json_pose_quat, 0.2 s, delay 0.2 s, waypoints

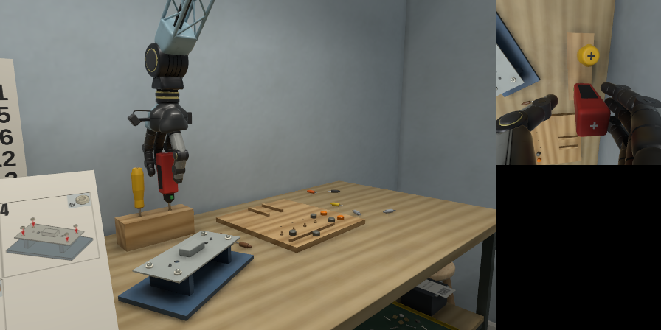R 888 -207 181, 6 -3 -100, 88 -47 7, 85, tips 0 -50 176, 30 48 178, 0 59 178, -30 48 178. Camera 296 537 349, 43 -89 -17, -90 -43 -2
{"arm": {"position": [0.888, -0.207, 0.181], "rotation": [0.029, 0.856, 0.516, 0.019], "gripper": 0.085, "thumb": [0.000, -0.050, 0.176], "index": [0.030, 0.048, 0.178], "middle": [0.000, 0.059, 0.178], "ring": [-0.030, 0.048, 0.178]}}

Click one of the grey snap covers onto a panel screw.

{"arm": {"position": [0.885, -0.210, 0.258], "rotation": [0.025, 0.856, 0.516, 0.022], "gripper": 0.081, "middle": [0.000, 0.055, 0.178]}}
